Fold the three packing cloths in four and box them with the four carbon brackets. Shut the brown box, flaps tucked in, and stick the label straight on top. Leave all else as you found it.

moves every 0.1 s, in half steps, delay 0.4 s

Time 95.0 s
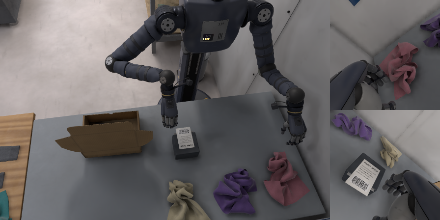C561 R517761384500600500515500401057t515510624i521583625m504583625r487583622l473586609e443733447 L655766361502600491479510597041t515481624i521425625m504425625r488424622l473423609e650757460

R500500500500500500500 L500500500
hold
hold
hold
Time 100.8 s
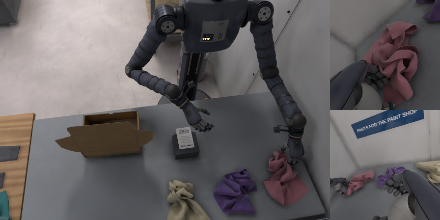C561 R560751378583556501508490401057t515510624i521583625m504583625r487583622l473586609e465756455 L663795348500600499486501599035t515478624i521428625m504428625r488427622l472425609e649753451

Lt500495500i500505500m500504500r500505500l500504500
Lt500494500i500506500l500505500
L499506502i500507500m500505500r500505500l500505500
Lt500495500i500507500m500505500r500505500l500505500
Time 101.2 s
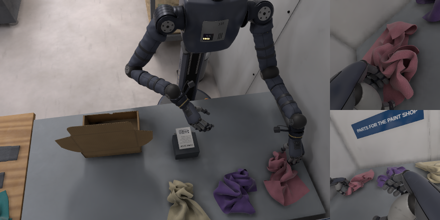C561 R560751378583556501508490401057t515510624i521583625m504583625r487583622l473586609e465756455 L663795348500600500486500599035t515478625i521429626m504428625r488427622l472425609e649752451

Lt500495500i500506500r500505500l500505500
Li500507499m500505500r500505500l500505500
Lt500495499i500507499m500505500r500505500l500505500
Lt500495500i500506500m500505500r500505500l500505500
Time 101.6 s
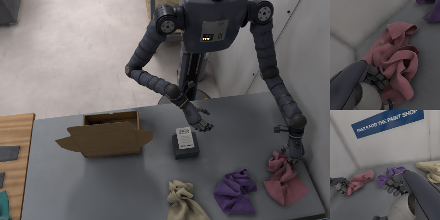C561 R560751378583556501508490401057t515510624i521583625m504583625r487583622l473586609e465756455 L663795348500600499486501599025t515473625i521434626m504432625r488432622l472430609e649752451

L502506501t500495500i500504500m500505500r500506500l500505500
Li500505500m500505500r500506500l500505500
L501508503t500495500i500506500m500505500r500506500l500505500
Lt501494500m500505500r500506500l500505500
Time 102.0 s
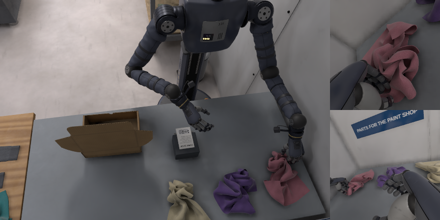C561 R560751378583556501508490401057t515510624i521583625m504583625r487583622l473586609e465756455 L663795348500600499486501599014t515468625i521442625m504438625r488438622l472436609e649752451

Lt501494500i500506499m500505500r500506500l500505500
Lt501492499i500506498m500505500r500506500l501505500
L499508502t500497499m500506500l501505500
Li500503499m500506499l501504500
